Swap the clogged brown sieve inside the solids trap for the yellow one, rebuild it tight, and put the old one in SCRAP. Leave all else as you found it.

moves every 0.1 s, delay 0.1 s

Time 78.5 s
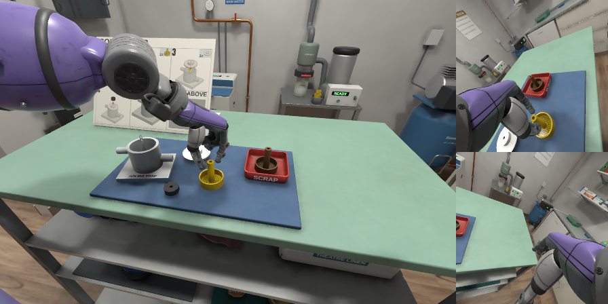C535 R562528278500600500573500568096t515488623i521606624m504606625r487607622e608499227 L490565339500600500418500443010t515471624i516437626m506456574r490460566e401509296 E522534

L500502500t500496500i501506500
Lt500496500i501506500
Lt499496500i500503500
L500499500t500497499i500505498
L498492501t500493498i501509497m500500498r500499498
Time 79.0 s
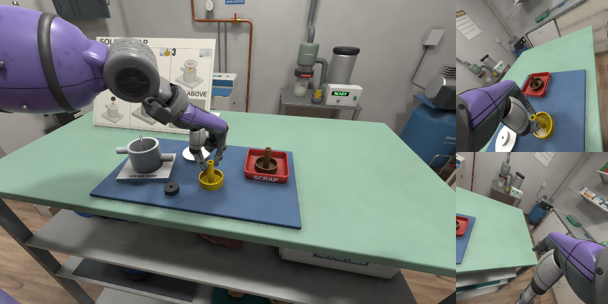C535 R562528278500600500573500568096t515488623i521606624m504606625r487607622e608499227 L490565339500600500418500443004t515468625i516441626m506456574r490460566e401509296 E522534

L495482502t501490497i502512496m500500497r500500497
L486473504m500500497r500500497e491502492
L475467508t502488497m500500497r500500497e486506489
L466467511t501492498i501507498m500500497r500500497
L462470512t501493498i501506498m500500497r500500497
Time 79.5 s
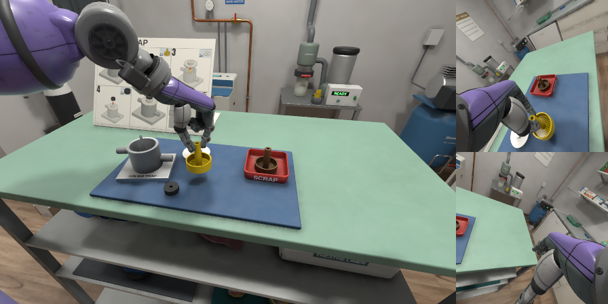C535 R562528278500600500573500568096t515488623i521606624m504606625r487607622e608499227 L480552342500600500418500443003t515467624i516443626m506456570r490460562e396511291 E522534

L460473512t501492498i501507498m500500497r500500497
L459472513t501491497i501509497m500500497
L459474513t501490497i501510497m500500497r500499498
L461478512t501489497i502511496m500500497r500499498
L466488510500500501500t501488497i502512496m500500497
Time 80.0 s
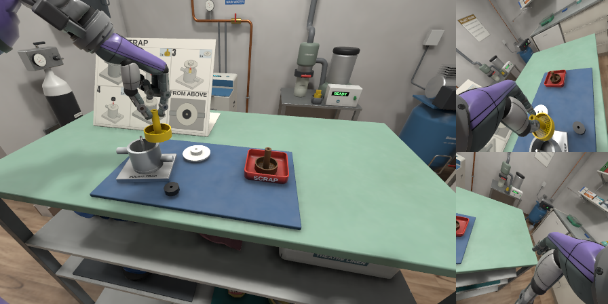C535 R562528278500600500573500568096t515488623i521606624m504606625r487607622e608499227 L459538348501600500418501443003t515467624i516443626m506456565r490459558e390515286 E522534

L472498509m500499498r500499498
L483506506t501491497i501508497
L492509503t501495498i501505498r500499500
L498508501m500501502r500500502
hold
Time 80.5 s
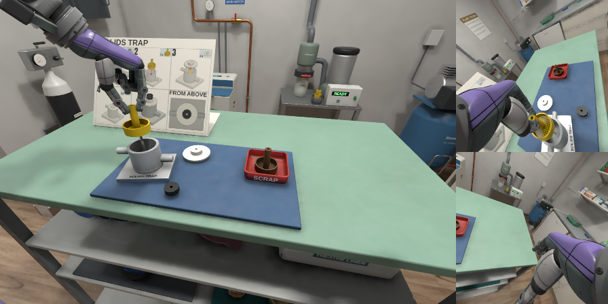C535 R562528278500600500573500568096t515488623i521606624m504606625r487607622e608499227 L450540351500600500418500443004t515468624i516443626m506455564r490458557e388518284 E522534

L500501500t501494499m500501502r500500502
hold
hold
L502502500
L503504500
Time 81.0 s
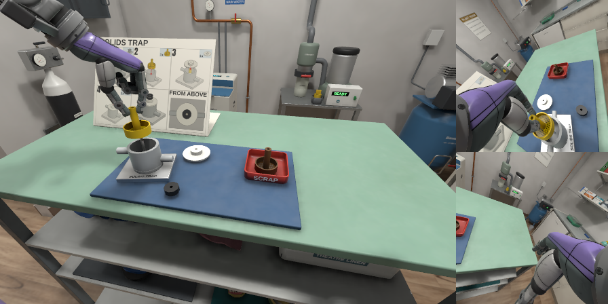C535 R562528278500600500573500568096t515488623i521606624m504606625r487607622e608499227 L451540351500600500418500443004t515468624i516443626m506456566r490458559e388518284 E522534

L502506500
L500505500
L500506500
L500505500
L500503500
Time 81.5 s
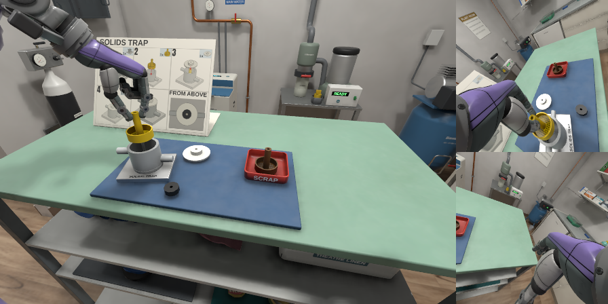C535 R562528278500600500573500568096t515488623i521606624m504606625r487607622e608499227 L451543351500600500418500443003t515468624i516443626m506456566r490458559e388519284 E522534

hold
hold
L499508500
L499517499
L499524499
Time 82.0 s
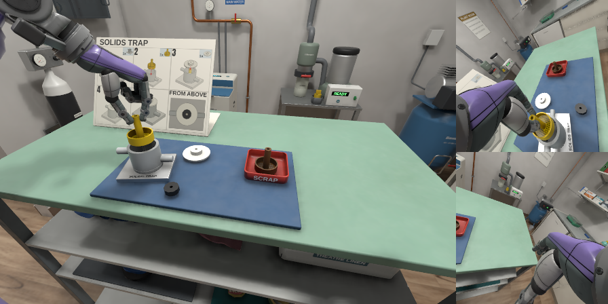C535 R562528278500600500573500568096t515488623i521606624m504606625r487607622e608499227 L451547351500600500418500443003t515468624i516443626m506456566r490458559e387521283 E522534

L499527500
L500526500
L500524500
L500517500
L500511500t501496499i500504499m500500501
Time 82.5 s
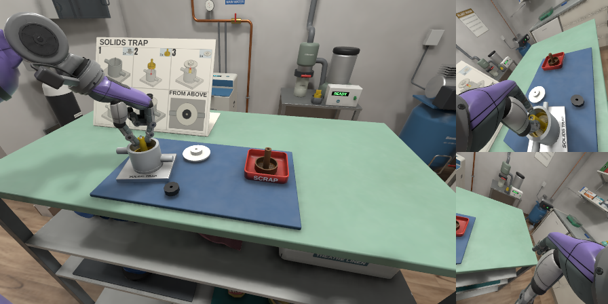C535 R562528278500600500573500568096t515488623i521606624m504606625r487607622e608499227 L451560351500600500418500443003t515467624i516442626m506456566r490458559e385525282 E522534

Lt500499500i500501500
Lt500501500i500499500m500500499
L500500500t500501500m500500499
Lt500502500i500498500
Lt500502500i500498500
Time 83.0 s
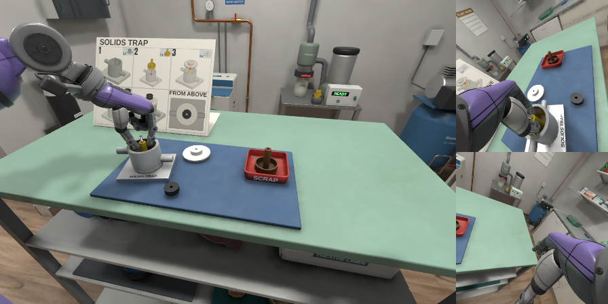C535 R562528278500600500573500568096t515488623i521606624m504606625r487607622e608499227 L451561351500600500418500443006t515469625i516441626m506456565r490458559e385526282 E522534

Lt500504500i499494500m500500502r500500501
Lt500502500m500502504r500501504
Lm500502504r500501505
L500498500m500501504r500501505
L500489500r500501503
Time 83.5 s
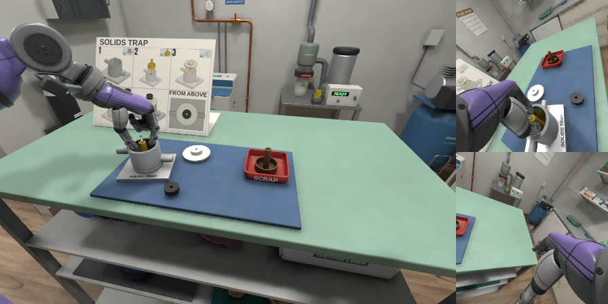C535 R562528278500600500573500568096t515488623i521606624m504606625r487607622e608499227 L451561351500600500418500443011t515472625i515435626m507458570r490459564e385526282 E522534

L501479501m500500502r500501502
L505471503m500500502
L512471506t500501500i500499500e511484512
L525485514t500507500i500493500m500499502e517479517
L537503520t500511500i500489500e524477523
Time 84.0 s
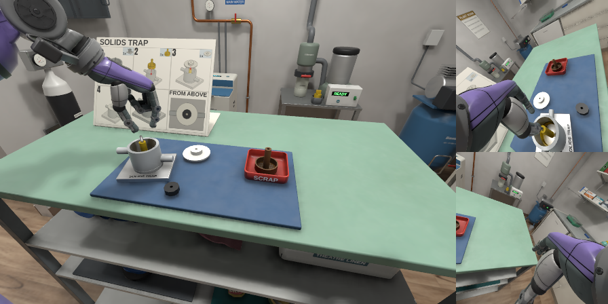C535 R562528278500600500573500568096t515488623i521606624m504606625r487607622e608499227 L456549354500600500418500443014t515474625i515432626m507458573r490460566e390518287 E522534

L543516524t500509500
L543526523
L536532520
L527533515
L516529509
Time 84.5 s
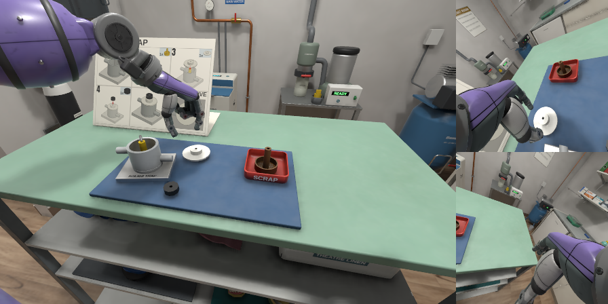C535 R562528278500600500573500568096t515488623i521606624m504606625r487607622e608499227 L476561364499600499418499443028t515483625i515423626m507457574r490460566e404511299 E522534

L507521504
L501511501
hold
hold
hold
L500507499t500493500i500507500
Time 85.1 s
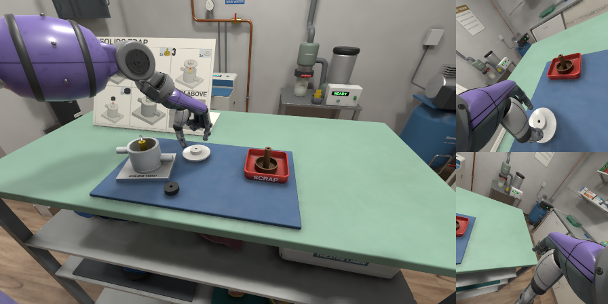C535 R562528278500600500573500568096t515488623i521606624m504606625r487607622e608499227 L478567365500600500418500443028t515483625i515423626m507457574r490460566e405512301 E522534

L500515499
L499517499t500493500i500507500
L499512500t500495500i500507500
L500506500t500495500i500507500
Lt500495499i500502499
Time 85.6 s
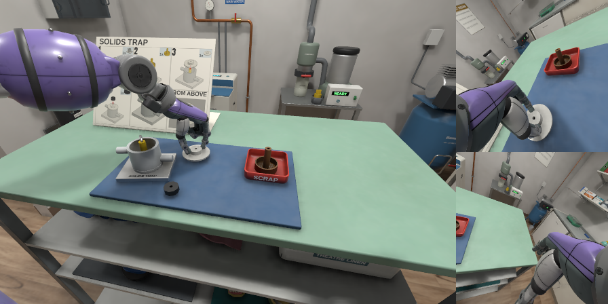C535 R562528278500600500573500568096t515488623i521606624m504606625r487607622e608499227 L478573365500600500418500443015t515474625i515432626m507457574r490460566e405514301 E522534

Lt500496499i500506498
Lt501492498i501511497m500500498r500500498
Lt501489497i502515496m500500497r500500497
Li502514497m500500497r500500497
Lt501488497i502512497m500500497r500500497
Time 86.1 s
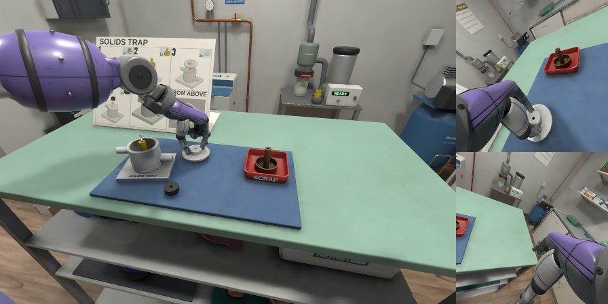C535 R562528278500600500573500568096t515488623i521606624m504606625r487607622e608499227 L478573365500600500418500443014t515474624i515434625m507457571r490460563e405514301 E522534

L500499500m500500497r500500497
L500494501t501488497m500500497r500500497
L500486501
L499472499m500500497r500499497
L498458498
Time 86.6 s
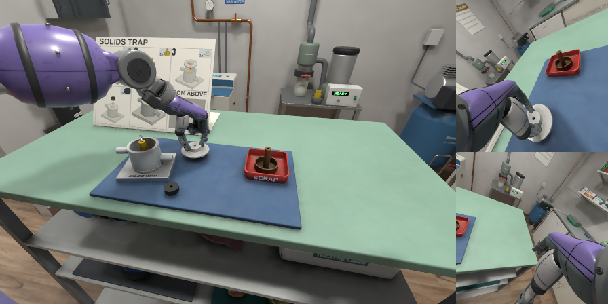C535 R562528278500600500573500568096t515488623i521606624m504606625r487607622e608499227 L477567365500600500418500443014t515474624i515434626m507457567r490460559e405513300 E522534

L489453494m500500497r500499498
L477458488
L465468482m500499498r500499499
L458476478
L458484477
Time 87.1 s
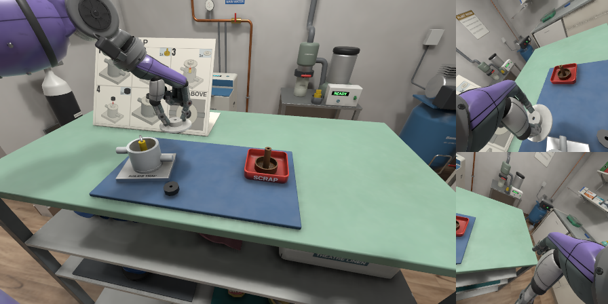C535 R562528278500600500573500568096t515488623i521606624m504606625r487607622e608499227 L464548358500600500418500443014t515474624i515434626m507456564r490458556e395512291 E522534

L460491478
L470499484
L482506491
L492509496
L497506499
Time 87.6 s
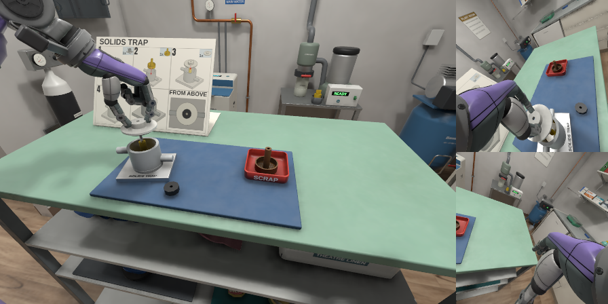C535 R562528278500600500573500568096t515488623i521606624m504606625r487607622e608499227 L451547351500600500418500443014t515474624i515434626m507456563r490458556e387521283 E522534

hold
hold
hold
L500506500
L500511500
L500512500
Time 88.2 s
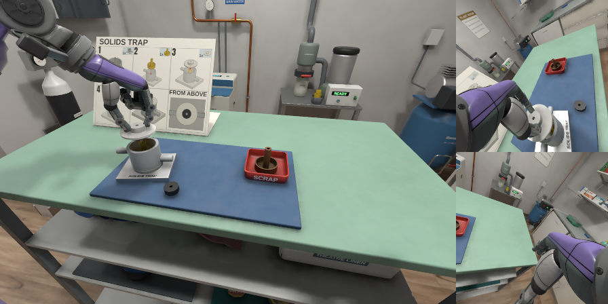C535 R562528278500600500573500568096t515488623i521606624m504606625r487607622e608499227 L450550351500600500418500443014t515474624i515434626m507456563r490458556e386522283 E522534

L500511500
L500510500
L500509500
L500507500
L500506500
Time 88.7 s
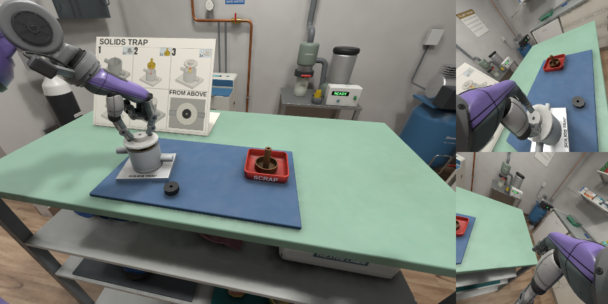C535 R562528278500600500573500568096t515488623i521606624m504606625r487607622e608499227 L450555351500600500418500443014t515474624i515434626m507456563r490458556e386524282 E522534

L500504500
hold
hold
hold
L501501501
L501503501
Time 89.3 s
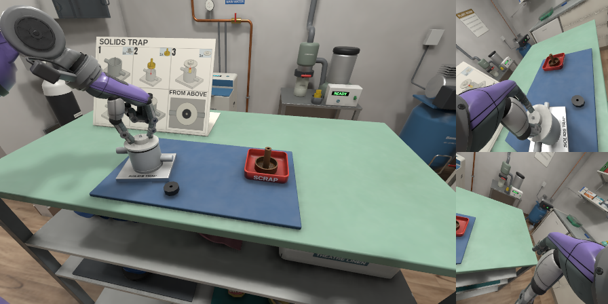C535 R562528278500600500573500568096t515488623i521606624m504606625r487607622e608499227 L451556351500600500418500443014t515474624i515434626m507456563r490458556e386524282 E522534

L500504500t501491498i501509498r500499499
Lt500497499i500503499r500499500
Lt500501500i500499500r500501500
Lt500501500i500499500r500501501
Lt500501500i500498500
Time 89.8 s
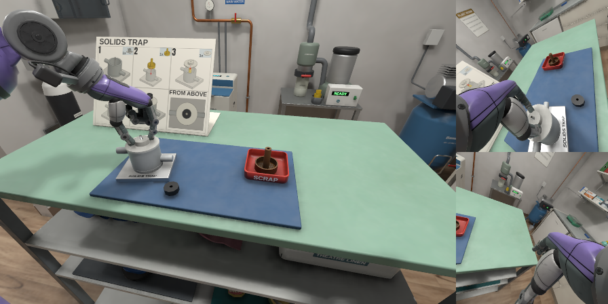C535 R562528278500600500573500568096t515488623i521606624m504606625r487607622e608499227 L451557351500600500418500443018t515476624i515432626m507456563r490458557e386524282 E522534

Lt500502500i500498500
Lt500506500i500494500m500500502r500500501
Li500494500m500501506r500501505
Lt500503500r500502506
Lm499500506r500501506
L500499500m499500505r500500504
L500492500500499500500r500500503
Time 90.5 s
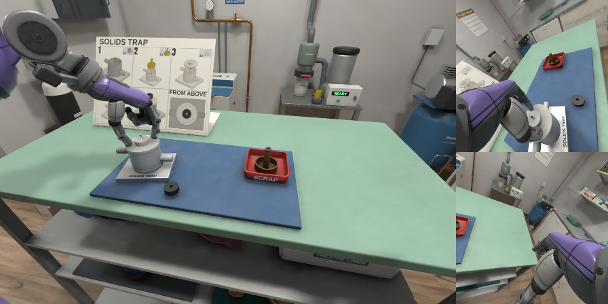C535 R562528278500600500573500568096t515488623i521606624m504606625r487607622e608499227 L451557351500600500418500443025t515481624i515425626m506456571r490460563e386524282 E522534

L501484499t500502500i500499500m500500502
L506485494500495500500i500499500m500500501
L511492488500490500500m500500501
L516501483500486500500
L519507480500483500500
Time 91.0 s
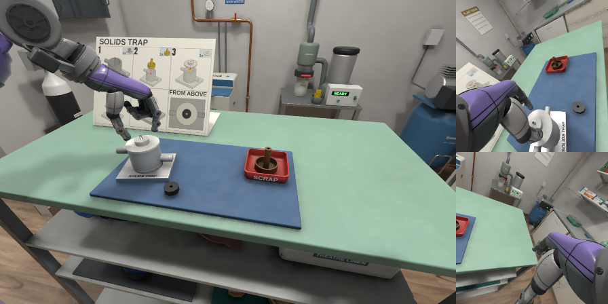C535 R562528278500600500573500568096t515488623i521606624m504606625r487607622e608499227 L454552348500600500424500435027t515483624i515424626m506457574r490460566e385524281 E522534

L519509479500482500500
L519510478500481500500
L520512478500481499500
L520515479500482499500e504495506
L518521481499484500500
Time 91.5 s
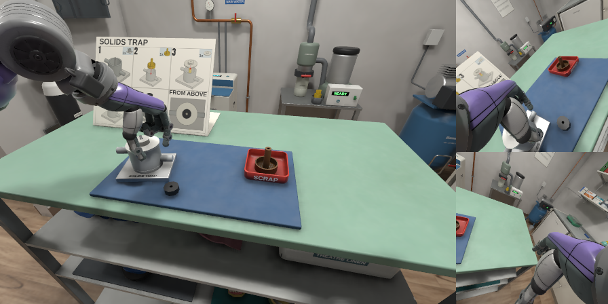C535 R562528278500600500573500568096t515488623i521606624m504606625r487607622e608499227 L464557336500600501450500413027t515483624i515424626m506457574r490460566e386523282 E522534

L514524484499487500500
L508522490500491500500
L504517495
L501510499
L500503500
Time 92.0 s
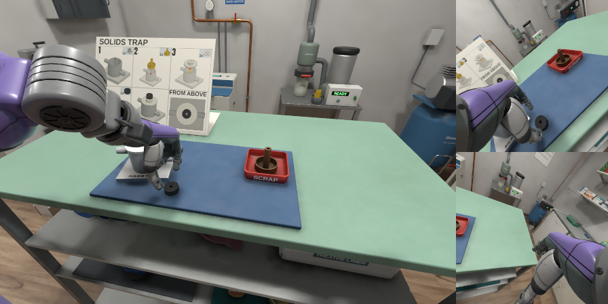C535 R562528278500600500573500568096t515488623i521606624m504606625r487607622e608499227 L469568330499600500465500406027t515483624i515424626m506457574r490460566e388521285 E522534

hold
hold
L500506500
L500511500t500497500i500504500
L500514500t500495500i500506500
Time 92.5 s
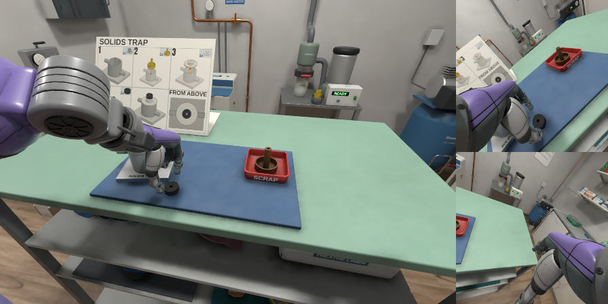C535 R562528278500600500573500568096t515488623i521606624m504606625r487607622e608499227 L469571330499600500465500406027t515482624i515425626m506457574r490460566e388522285 E522534

L500512500t500495500i500506500
L500510500t500496500i500507500
L500508500t500496500i500507500
Lt500496500i500507499
Lt500501500i500503499
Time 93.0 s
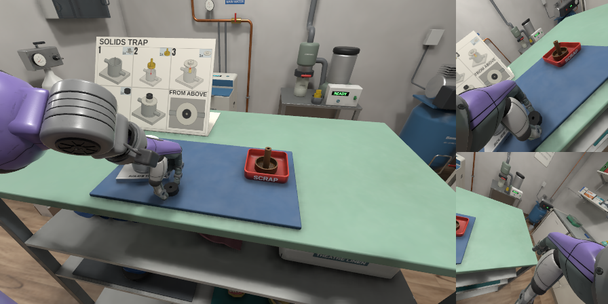C535 R562528278500600500573500568096t515488623i521606624m504606625r487607622e608499227 L469575330500600500465500406016t515476624i515434626m506457574r490460566e388523285 E522534

Lt501496499i501506498
Lt501491498i501509498m500500497r500500497
L500499500t501487497i501511497
L500490500m500500497r500500497
L500479501500498500500m500500497r500500497
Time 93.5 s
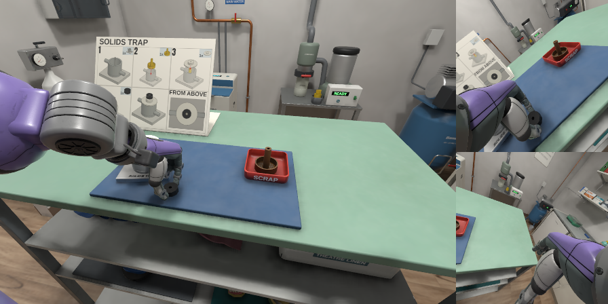C535 R562528278500600500573500568096t515488623i521606624m504606625r487607622e608499227 L469574330500600500465500406015t515476624i515435625m506457571r490460563e388522285 E522534

L497466504500492500500i502511497m500500497
L493458508500485500500m500500497r500500497
L489463513500477500500e508480505
L485474516500470500500m500500497r500499497
L483482518500466500500
